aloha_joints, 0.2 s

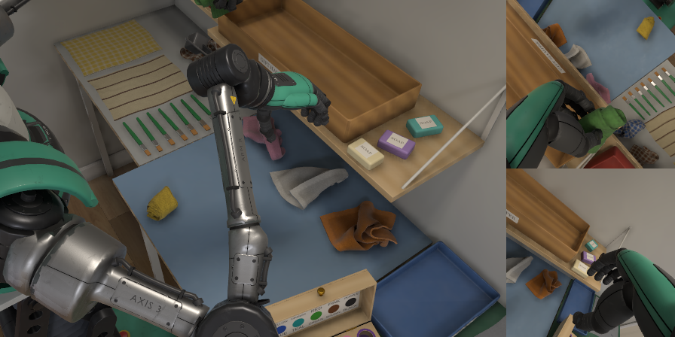R joints 60 58 -35 131 54 -97 52, 439 -203 541, 18 -1 -98, 98 0 18, 60, tips 15 9 124, 21 84 125, 4 84 125, -13 85 121, -27 87 109. L joints 97 28 -76 59 78 -105 -65, 573 244 527, 14 67 -73, 0 74 68, 17, tips 16 -31 123, 21 -63 125, 4 -64 124, -12 -60 122, -28 -62 109. Torso joints 458. Base. Camera 49 -652 1092, 38 54 -75, 82 -57 1
[1.691, 0.480, -1.328, 1.037, 1.366, -1.831, -1.141, 0.18, 0.016, -0.031, 0.123, 0.021, -0.063, 0.125, 0.004, -0.064, 0.124, -0.012, -0.060, 0.122, -0.028, -0.062, 0.109, 1.042, 1.019, -0.611, 2.289, 0.939, -1.685, 0.909, 0.62, 0.015, 0.009, 0.124, 0.021, 0.084, 0.125, 0.004, 0.084, 0.125, -0.013, 0.085, 0.121, -0.027, 0.087, 0.109, 0.458, 0.000, 0.000, 0.000]

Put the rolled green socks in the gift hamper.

[1.691, 0.479, -1.328, 1.035, 1.365, -1.831, -1.141, 0.03, 0.016, -0.035, 0.122, 0.021, -0.060, 0.124, 0.004, -0.064, 0.124, -0.012, -0.060, 0.122, -0.028, -0.062, 0.109, 1.042, 1.019, -0.611, 2.288, 0.939, -1.685, 0.909, 0.62, 0.015, 0.009, 0.124, 0.021, 0.084, 0.125, 0.004, 0.085, 0.125, -0.013, 0.085, 0.121, -0.027, 0.087, 0.109, 0.458, 0.008, 0.000, -0.001]
